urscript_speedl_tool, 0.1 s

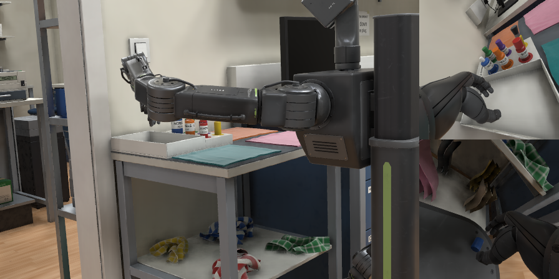R 385 801 1585, 0 100 0, -34 0 94, 44, tips 12 11 104, 20 68 105, 5 68 105, -9 34 55, -18 33 50. L -183 196 1667, 0 100 0, -20 0 -98, 35, tips 13 -15 104, 20 -63 105, 5 -63 105, -8 -34 55, -18 -33 50. Base. Camera 1095, -1 15 99, 100 5 0

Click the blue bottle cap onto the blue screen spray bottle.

speedl(in_tool([0.000, 0.000, 0.000, 0.00, 0.00, 0.00]), a=5) # right
rq_move(115) # right
set_thumb([0.000, 0.000, 0.000]) # right
set_index([0.000, 0.000, 0.000]) # right
set_middle([0.000, 0.000, 0.000]) # right
set_ring([0.000, 0.000, 0.000]) # right
set_little([0.000, 0.000, 0.000]) # right
speedl(in_tool([0.000, 0.000, 0.000, 0.00, 0.00, 0.00]), a=5) # left
rq_move(143) # left
set_thumb([0.000, 0.000, 0.000]) # left
set_index([0.000, 0.000, 0.000]) # left
set_middle([0.000, 0.000, 0.000]) # left
set_ring([0.000, 0.000, 0.000]) # left
set_little([0.000, 0.000, 0.000]) # left
set_base([0.000, 0.000, 0.00])
